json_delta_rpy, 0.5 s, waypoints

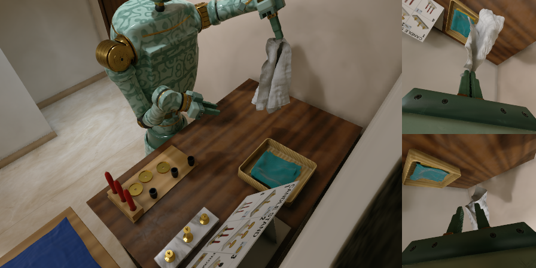R 419 -67 254, 48 75 -45, -84 55 1, 26. L 523 140 509, 55 0 -84, -25 95 -16, 2. Base. Camera 897 -651 897, -48 50 -72, 74 67 -2

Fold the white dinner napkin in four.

{"right": {"position": {"x": 61.3, "y": 37.8, "z": 13.7}, "rotation": {"roll": 1.6, "pitch": -0.9, "yaw": 6.6}, "grip": 0.27}, "left": {"position": {"x": 0.9, "y": 0.2, "z": -0.5}}, "base": {"forward": 0.1, "left": 0.3, "turn_left": 0.0}}
